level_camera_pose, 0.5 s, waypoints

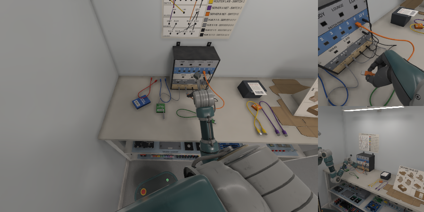R 190 521 447, -42 75 51, 88 20 43, 2, tips 14 34 124, 16 57 126, 6 45 63, -10 43 55, -22 42 51. Base. Camera 633, 0 82 58, 100 0 0
R547630362458575551588520543002t500500500i500500500m500500500r500500500l500500500 B500500500

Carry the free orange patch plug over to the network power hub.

R564634380500582557599509488000t503517495i502485494r499501500l501499501
